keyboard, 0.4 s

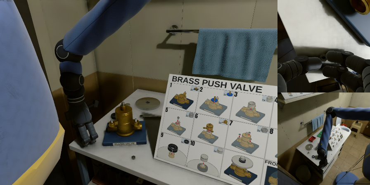R -238 473 581, 0 100 0, 67 0 -74, 3, tips 0 -15 159, 15 13 161, -15 8 159. Camera 1276, -2 42 91, 100 4 0

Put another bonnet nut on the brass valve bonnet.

> r4 x3
